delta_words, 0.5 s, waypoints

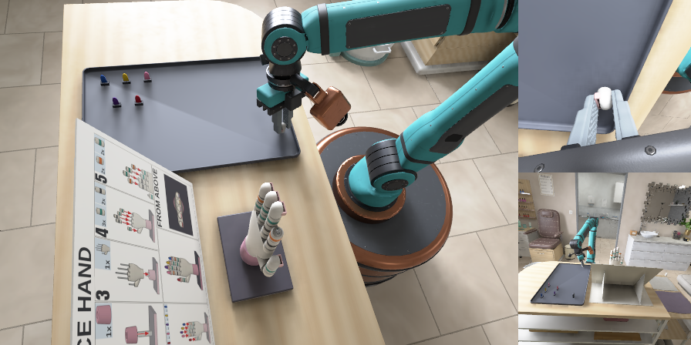R 139 665 486, 16 96 -21, 79 0 61, 19. Camera 692, 11 88 47, 99 -12 0

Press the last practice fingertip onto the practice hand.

R up 31 near 4 tipaway 1 close 9
